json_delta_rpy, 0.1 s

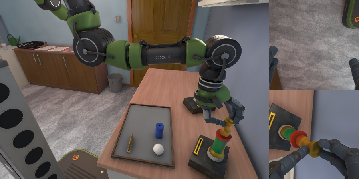R 192 -730 223, 21 -59 -78, 30 -72 62, 17, tips 0 -18 145, 12 16 145, -12 16 145. L 631 292 223, 0 0 -100, -100 0 0, 126, tips 0 75 145, 12 -74 147, -12 -74 147. Base. Camera -232 -613 535, 77 39 -50, 44 -90 -2

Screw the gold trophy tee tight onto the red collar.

{"right": {"position": {"x": 1.1, "y": -0.1, "z": -0.1}, "rotation": {"roll": -0.2, "pitch": -0.1, "yaw": -12.3}, "grip": 0.02}, "left": {"position": {"x": 0.3, "y": 0.1, "z": -0.2}}}
